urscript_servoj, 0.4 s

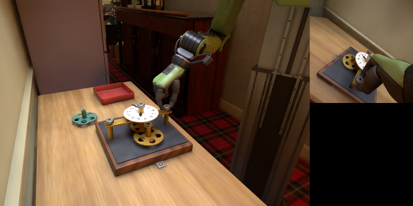R joints -24 21 126 -68 35, 353 -260 109, 1 1 -100, 94 -34 0, 10, tips 15 29 124, 15 63 125, 6 45 63, -10 42 56. Torso joints 819. Base. Camera 848 127 430, -67 -59 -44, -67 75 1
servoj([-0.4174, 0.3731, 2.2034, -1.1952, 0.6044])
rq_move(229)
set_thumb([0.015, 0.029, 0.124])
set_index([0.015, 0.063, 0.125])
set_middle([0.006, 0.045, 0.063])
set_ring([-0.010, 0.042, 0.056])
set_torso([0.819])
set_base([0.000, 0.000, 0.0000])

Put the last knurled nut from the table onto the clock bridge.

servoj([-0.4130, 0.3608, 2.2060, -1.2056, 0.5936])
rq_move(227)
set_thumb([0.015, 0.027, 0.124])
set_index([0.015, 0.064, 0.125])
set_base([0.000, 0.000, -0.0003])
